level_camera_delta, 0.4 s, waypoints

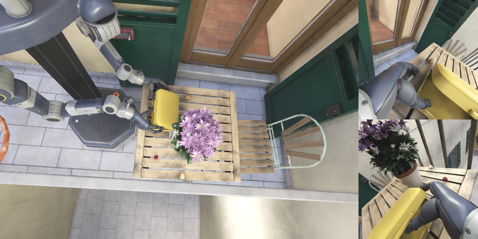R 3 916 301, 78 50 37, 38 9 -92, 96, tips 15 -13 123, 24 105 125, 6 107 126, -10 41 66, -22 39 59. L 20 979 471, 53 53 -66, -71 -15 -69, 81, tips 20 1 124, 24 -95 125, 7 -94 126, -10 -40 67, -21 -39 60. Camera 1710, 12 94 31, 99 -13 0

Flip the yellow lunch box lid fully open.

R534448526470485491499t500501501i500501500m499500500r500500499l500500499 L500502500501500500499t490499500i500500500m500501500r500500500l500500500
